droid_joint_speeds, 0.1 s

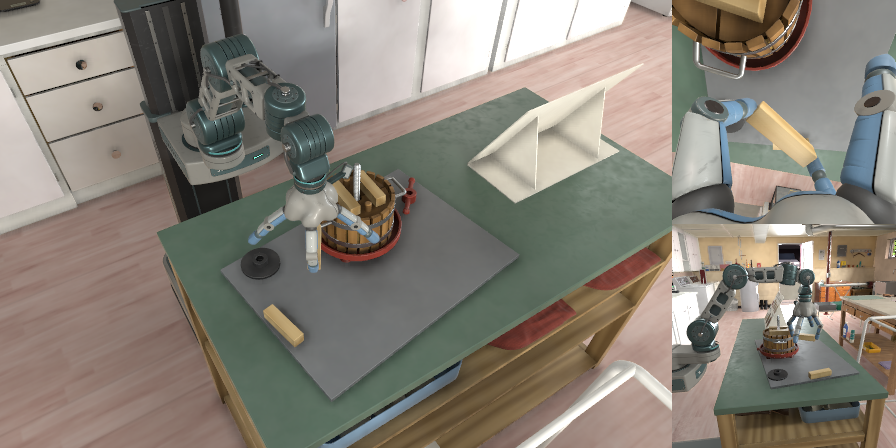R joints 6 -9 29 71 0 80 34, 671 5 1035, 0 0 -100, 86 -51 0, 99, tips 0 -59 157, 122 0 140, 0 58 158, -122 0 139. Torso joints 582. Base. Camera 1322 -326 1832, -60 36 -71, 52 86 -1

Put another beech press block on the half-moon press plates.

[0.02, -0.22, -0.09, -0.07, -0.17, 0.19, 1.09, 0.48, 0.000, 0.000, 0.000, 0.000, 0.000, 0.000, 0.000, 0.000, 0.000, 0.000, 0.000, 0.000, 0.000, 0.000, 0.000, 0.00]
